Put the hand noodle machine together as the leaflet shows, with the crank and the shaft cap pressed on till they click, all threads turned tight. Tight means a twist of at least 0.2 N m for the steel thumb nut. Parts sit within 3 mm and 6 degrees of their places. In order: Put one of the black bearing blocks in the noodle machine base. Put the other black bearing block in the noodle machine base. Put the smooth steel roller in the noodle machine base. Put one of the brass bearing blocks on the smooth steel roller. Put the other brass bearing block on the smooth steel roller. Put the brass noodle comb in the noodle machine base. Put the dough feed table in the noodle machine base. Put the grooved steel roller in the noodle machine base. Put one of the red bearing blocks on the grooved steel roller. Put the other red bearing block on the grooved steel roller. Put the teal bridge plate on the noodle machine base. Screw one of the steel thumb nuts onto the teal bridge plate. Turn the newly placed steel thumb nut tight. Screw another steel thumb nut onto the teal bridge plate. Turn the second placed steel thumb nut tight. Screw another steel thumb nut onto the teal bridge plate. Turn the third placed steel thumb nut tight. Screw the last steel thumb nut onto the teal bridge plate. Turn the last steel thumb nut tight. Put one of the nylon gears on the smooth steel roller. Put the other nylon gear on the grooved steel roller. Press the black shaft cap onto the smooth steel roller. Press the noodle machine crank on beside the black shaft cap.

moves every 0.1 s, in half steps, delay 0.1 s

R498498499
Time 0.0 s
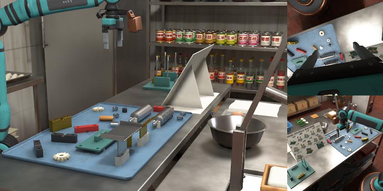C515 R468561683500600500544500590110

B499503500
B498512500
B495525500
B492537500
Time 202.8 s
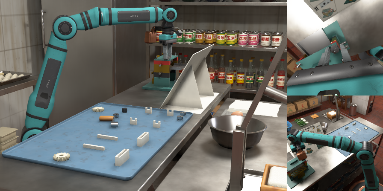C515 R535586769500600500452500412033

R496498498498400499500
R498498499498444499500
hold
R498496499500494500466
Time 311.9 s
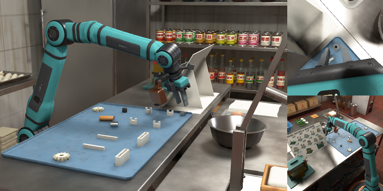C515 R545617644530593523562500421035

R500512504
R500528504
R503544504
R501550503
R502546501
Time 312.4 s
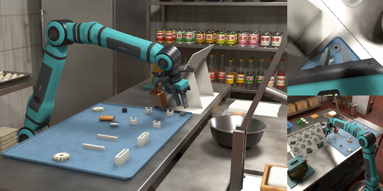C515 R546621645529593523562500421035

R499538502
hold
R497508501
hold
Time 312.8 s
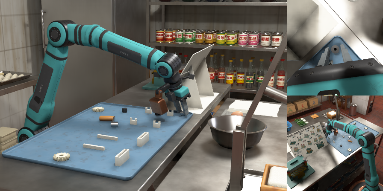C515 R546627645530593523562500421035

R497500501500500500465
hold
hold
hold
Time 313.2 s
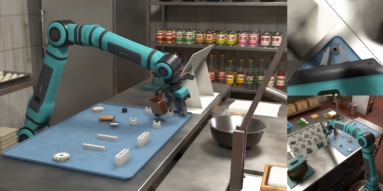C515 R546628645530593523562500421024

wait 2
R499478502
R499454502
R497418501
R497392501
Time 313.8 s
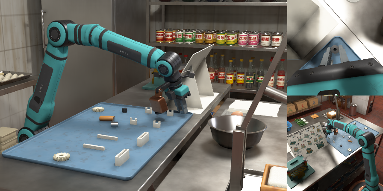C515 R546624645529593523562500421024

R497376501
R499370502
R499366502500498500500
R497364505498496499500
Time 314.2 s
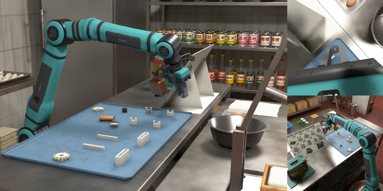C515 R546605645529593523562500421024

R491364518496488495500
R483366534492476494500
R469376560486456488500
R456394585477438484500
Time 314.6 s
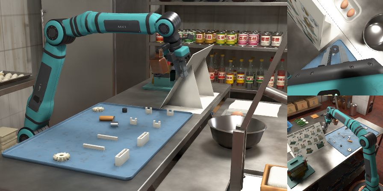C515 R545584648529593523568496427024

R446422609473422479500
R437448625467410476500
R434466632465404477500
R432476636463400476500
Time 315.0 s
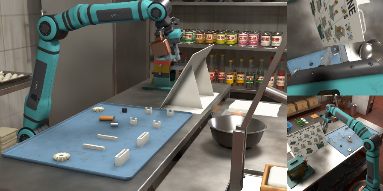C515 R536571665530593521591478465024

R431478638463400476500
R431480638463400476500
R430480635464400479500
R432480636464400479500
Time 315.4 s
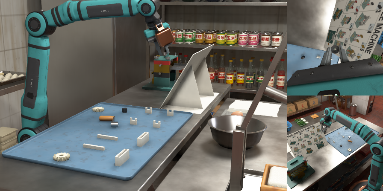C515 R525568687531593518590465524024

R433480634464398479500
R437480634464398479500
R444480631463398481500
R450480627463400481500
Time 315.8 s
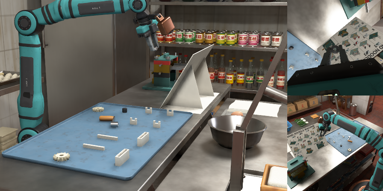C515 R515565709532593516557467575024

R458478625462400482500
R466478622462400482500
R477478619462400482500
R485480616462398482500
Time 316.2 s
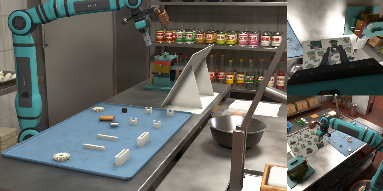C515 R509562729533593514503484599024

R494480612461398484500
R500480608461398484500
R511480605460400486500
R519480602460400486500
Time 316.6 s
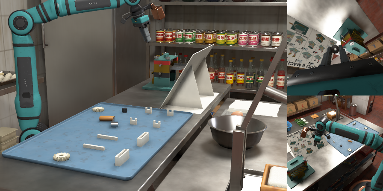C515 R508560748534593512448508585024

R528480598462400487500
R536478595461400489500
R545478591461400489500
R552480587459398488500
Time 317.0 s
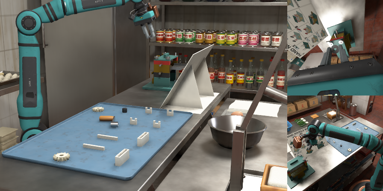C515 R513557763535593509413528540024

R557480586459398488500
R562480584458398490500
R565480583458400490500
R569480581457400491500
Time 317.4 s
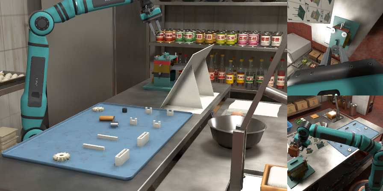C515 R523554778535593508409536479024

R567480580457400491500
R567478580457400491500
R566480581457400491500
R566484581457400491500
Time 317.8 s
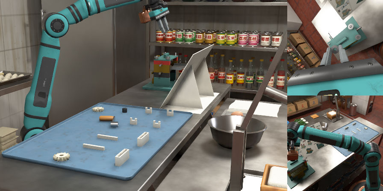C515 R534551791536593505438528426024

R567504580456402493500
R562530575458406494500
R550566560466424496500
R534594543477446497500
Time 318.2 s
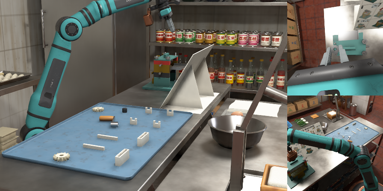C515 R545553804537593503488508401024

R518610523486470497500
R508614511494484499500
R500600504
R497578501
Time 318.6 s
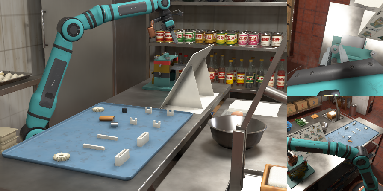C515 R549571808538593502506500400024

R496548500
hold
hold
hold
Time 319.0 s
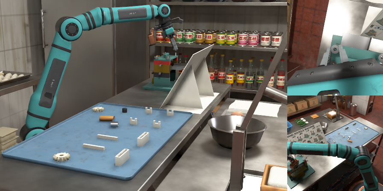C515 R549579808537593503507500400024

hold
hold
hold
R496496498
R496496495
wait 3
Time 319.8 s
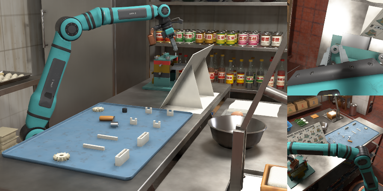C515 R549579808537593503507500400024

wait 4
R498504499
R498510499
R498518499
R498520499
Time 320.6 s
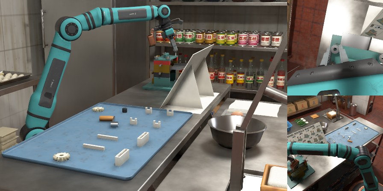C515 R549581808537593503507500400024

R498522499
R498522499
R498516499
hold
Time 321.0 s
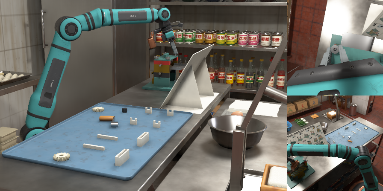C515 R549585808537593503507500400024

hold
hold
R497498501
R497496501501500498510
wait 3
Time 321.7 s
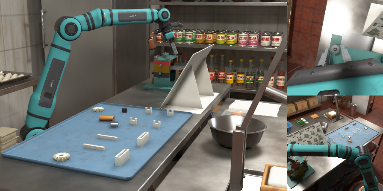C515 R549585808538593503507500400034

R496496498499500502500
R496498498499500506500
R496498498499500515500
R498500499498500526500
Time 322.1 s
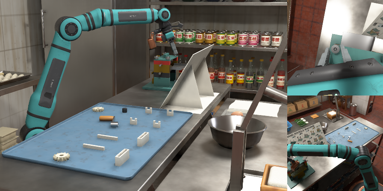C515 R549585808536593503507500400034

R496500498497500537500
R498500499497500541500
R496500498498500544500
R496500500498500539500
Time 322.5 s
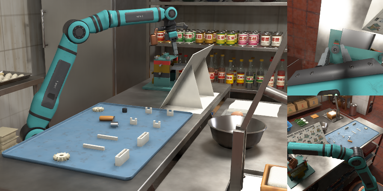C515 R549585808517598501507500400034

R496500500498500530500
R496498500499500520500
hold
hold
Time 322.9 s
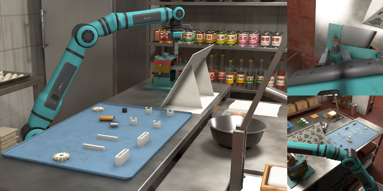C515 R549586808501600500507500400034

hold
hold
R496496498500500500466
hold
hold
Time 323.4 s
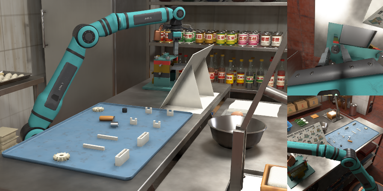C515 R549586808500600500507500400026

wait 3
R497498501
R497500501
R497502501
hold
hold
R497502501500544500500
R497502501500590500500
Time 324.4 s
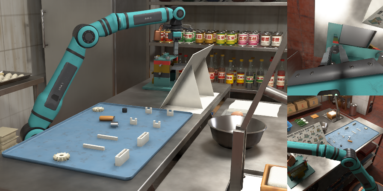C515 R549586808500600500506500400024

R497502501500626500500
R497502501500640500500
R497502501500644500500
R497502501500644500500
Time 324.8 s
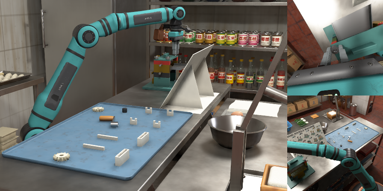C515 R549586808500600500443500418024

R497502501500646500500
R497502501500646500500
R497500501500646500500
R497500501501646498500
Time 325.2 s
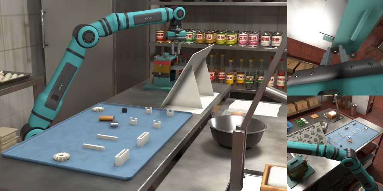C515 R548586808500600500401500485024

R497500501501646498500
R497500501501646498500
R497500501501644498500
R497500501500644500500
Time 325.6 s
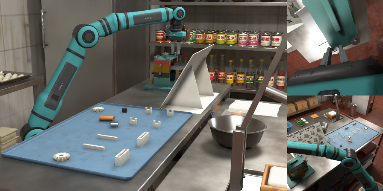C515 R548586808500600500422500562024

R497500501500646500500
R497500501501646498500
R499500502501646498500
R497500501500646500500
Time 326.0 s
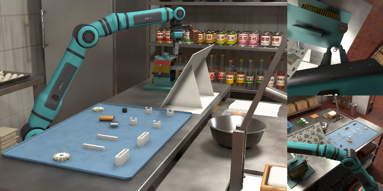C515 R548586808500600500491500600024

R497500501500646500500
R497500501500646500500
R497500501500646500500
R497500501500644500500
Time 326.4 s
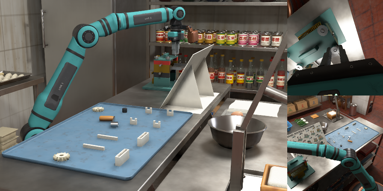C515 R548586808500600500567500575024

R497500501500644500500
R497500501500646500500
R497500501500646500500
R497500501500646500500
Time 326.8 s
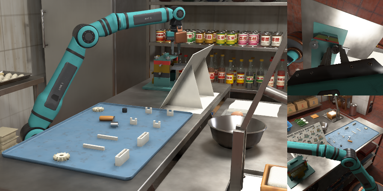C515 R548586808500600500600500503024

R497500501500646500500
R497500501500638500500
R497500501500600500500
R497500501500556500510
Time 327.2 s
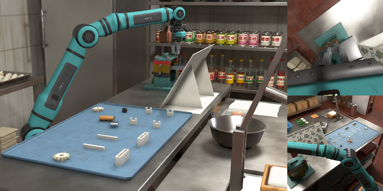C515 R549586808500600500572500431024

hold
R498498499
hold
R497496496500494500500
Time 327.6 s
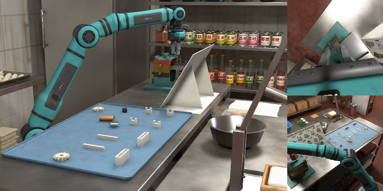C515 R549586808500600500560500420034

R496496498500454500500
R496496498500410500500
R496496498500374500500
R498496499500358500500
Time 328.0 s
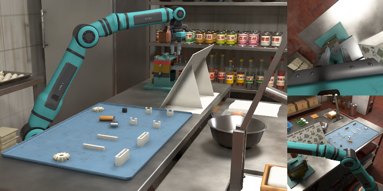C515 R549586808500600500581500441034

R497496501500354500500
R497498501501352498500
R496498500501352498500
R496496498501352498500
